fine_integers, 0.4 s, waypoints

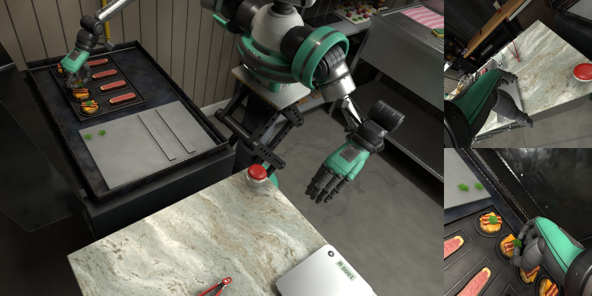R 616 -358 55, 0 0 -100, 96 26 0, 10, tips 17 28 106, 18 63 108, 7 44 68, -10 41 61, -22 40 55. L 322 495 193, 0 0 -100, -100 0 0, 96, tips 15 12 123, 21 -106 124, 4 -106 125, -13 -107 122, -28 -104 102. Base. Camera 943 668 848, -52 -46 -72, -76 64 14
61642,-35763,5538,19071,24956,27,984,1722,2842,10619,1774,6275,10775,658,4375,6822,-961,4100,6097,-2162,3984,5538,32208,49493,19350,22207,-22214,-2,9600,1502,1196,12309,2112,-10564,12424,395,-10618,12530,-1256,-10690,12154,-2816,-10437,10222,0,0,0

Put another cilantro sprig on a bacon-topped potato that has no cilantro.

61826,-35985,5234,19058,24902,48,787,1717,2963,10585,1782,6062,10688,653,4372,6935,-970,4070,6166,-2122,3988,5607,32181,49524,19356,22208,-22219,5,9600,1500,1195,12310,2112,-10563,12425,394,-10616,12531,-1257,-10692,12153,-2816,-10436,10223,16,41,5
